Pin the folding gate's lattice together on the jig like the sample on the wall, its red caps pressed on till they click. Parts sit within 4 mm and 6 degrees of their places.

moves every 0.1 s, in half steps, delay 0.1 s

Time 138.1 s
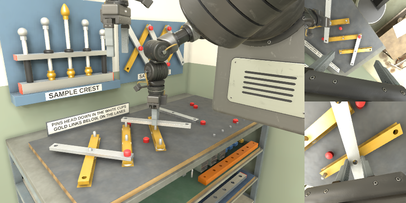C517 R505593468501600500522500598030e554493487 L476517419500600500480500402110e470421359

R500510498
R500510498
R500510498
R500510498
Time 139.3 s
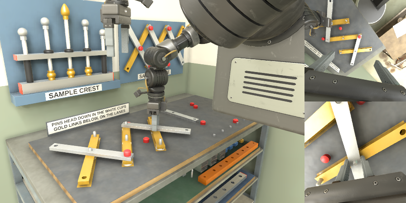C517 R505599468500600500522500598030e553497486 L476517419500600500480500402110e470421360

R505482503 L525550538500478500460
R510462510 L525570540500478500500
R524444524 L525588536500480500460
R539438536e544446533 L524594532500482500460
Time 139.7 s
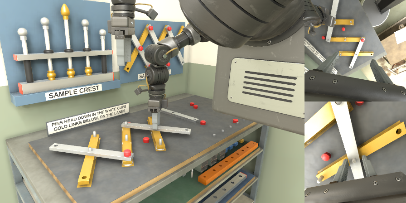C517 R506594470500600500522500598038e556492489 L481529427500600500495500400073e470430372

R553436548 L523596528502482500469
R560436554 L521598529502482500500
R563440558 L519600529502484500500
R561444560 L519600529500484502500e493590552
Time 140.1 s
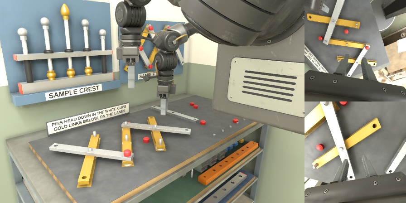C517 R517580480500600500522500598038e570481498 L485549433500600500508500400035e469446385

R558454555 L519598527500484502500
R553464550500500500500 L521598529500482500500
R541480538 L522596531502482500500e505598540
R531490529 L522594533502480500500e508600535
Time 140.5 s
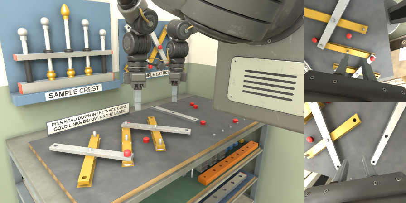C517 R528572491499600500522500598038e583476503 L489570439500600499520499402035e469465394

R517498515 L522584533502480500500e513596530
L522570535500480500500e523586528
L522548531500484500500e522560523
L518530523502486502500e519542515
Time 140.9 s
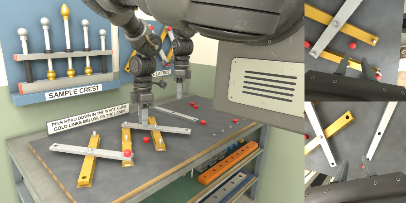C517 R531571494500600500522500598038e586475503 L494586446501600499534499406035e473483400

L510512512502492502500e509522507
Le502510502
hold
L498500500500500500500
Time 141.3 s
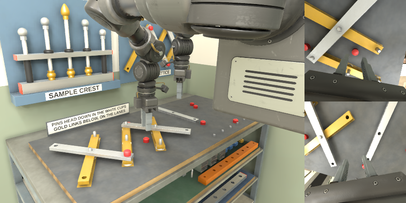C517 R531571494500600500522500598038e586475503 L496589449500600500538500408035e474486401

L498500500
L500500500
L502514500
L502538498
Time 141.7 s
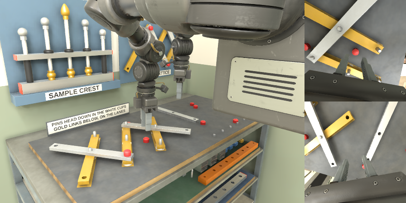C517 R531571494500600500522500598038e585475503 L495589449500600500538500408035e475486401

L500556498
L498556498e502558500
L500546500e499552494
L500530498
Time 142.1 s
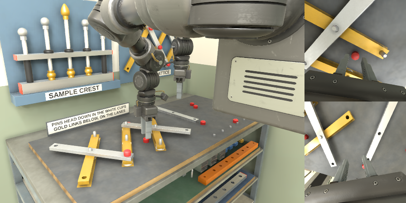C517 R531571494500600500522500598038e586475503 L495600449500600500538500408035e475497402

L500516500
hold
hold
hold
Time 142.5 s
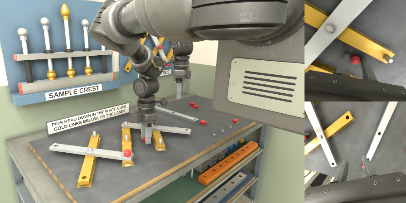C517 R531571494500600500522500598038e586475503 L496603449500600500538500408035e476498402

L500500500500500500465
hold
hold
hold
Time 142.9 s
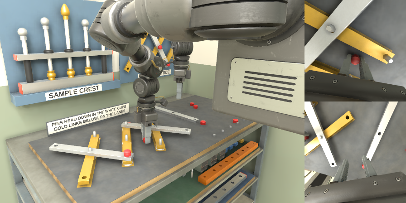C517 R531571494500600500522500598038e586475503 L496603449500600500538500408023e476498402

hold
hold
L500476498
L495452497500498500500
L477434486500494500500
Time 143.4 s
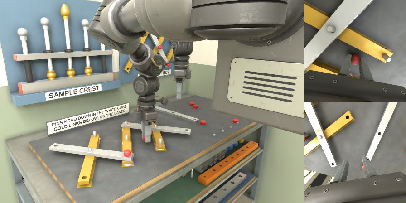C517 R531571494500600500522500598038e586475503 L495598448500600500538500408023e474495401

L456432469500490500500
L429444453500486500500
L413466444500482498500
L404484438500480498500
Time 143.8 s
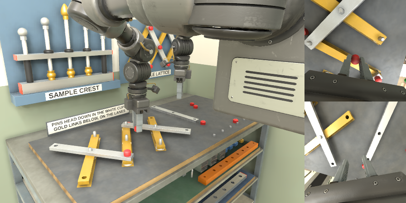C517 R531571494500600500522500598038e586475503 L483587440500600501547501412023e461486392

L404490436498478500500
L404494438498478500500
L406494439500480500500
L413496444500482500500
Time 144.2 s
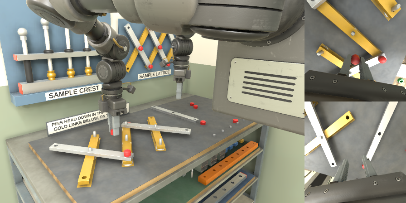C517 R531571494500600500522500598038e586475503 L463586427500600500560500420023e448484377

L424498450500484500500
L443500461498488500500
L461498474500492500500
L481498487
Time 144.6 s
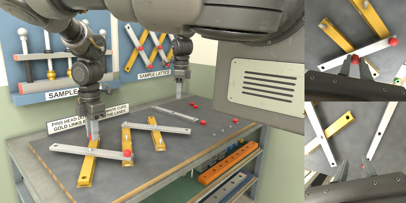C517 R531571494500600500522500598038e586475503 L450585419500600500567500426023e441483367

L493500495500498502500
L500500500
hold
hold
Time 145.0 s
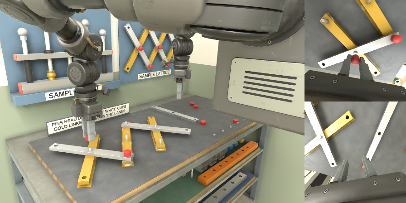C517 R531571494500600500522500598038e586475503 L450585418500600500567500426023e441483367

L500520500
L500540500
L500544498
L500532500
